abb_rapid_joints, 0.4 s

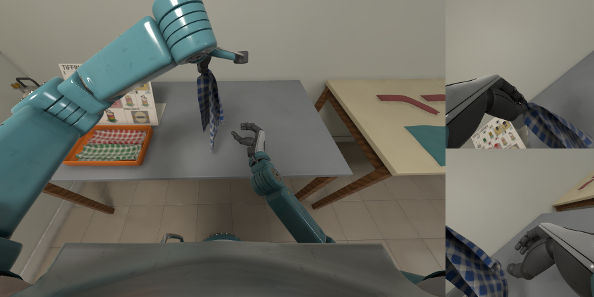R joints 4 12 -35 116 -42 -43 131, 499 -61 198, 70 67 -23, 69 -72 0, 34, tips 15 22 124, 21 71 125, 4 72 125. L joints 84 17 -64 110 23 -108 71, 548 54 397, 38 4 -93, -92 -10 -38, 0, tips 17 -47 122, 22 -58 127, 5 -48 123. Torso joints 347. Base. Head 0 55. Camera 127 0 612, 57 0 -82, 0 -100 0
T_ROB_R: MoveAbsJ [4.3,12.1,-35.2,116.4,-41.6,-43.1,130.9], vmax, fine, tool0;
T_ROB_R: g_MoveTo 33.9;
T_ROB_R: Set_thumb [15.3,22.3,124.5];
T_ROB_R: Set_index [21.0,70.9,125.0];
T_ROB_R: Set_middle [4.1,71.6,125.4];
T_ROB_L: MoveAbsJ [84.4,16.6,-63.7,109.6,23.4,-107.8,70.7], vmax, fine, tool0;
T_ROB_L: g_MoveTo 0.0;
T_ROB_L: Set_thumb [17.1,-46.6,121.9];
T_ROB_L: Set_index [21.8,-58.0,126.6];
T_ROB_L: Set_middle [5.0,-48.4,122.8];
Set_torso [346.5];
Set_base [0.0,0.0,0.0];
Set_head [0.0,55.1];

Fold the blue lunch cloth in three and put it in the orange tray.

T_ROB_R: MoveAbsJ [6.1,7.3,-39.9,115.5,-54.0,-54.5,137.9], vmax, fine, tool0;
T_ROB_R: g_MoveTo 34.3;
T_ROB_R: Set_thumb [15.4,22.0,124.5];
T_ROB_R: Set_index [20.9,71.0,125.5];
T_ROB_R: Set_middle [4.1,71.8,125.5];
T_ROB_L: MoveAbsJ [85.9,11.8,-65.7,104.7,22.2,-109.1,72.9], vmax, fine, tool0;
T_ROB_L: Set_thumb [19.3,-68.8,110.1];
T_ROB_L: Set_index [18.9,-34.0,115.2];
T_ROB_L: Set_middle [4.9,-44.4,120.5];
Set_head [0.0,55.0];
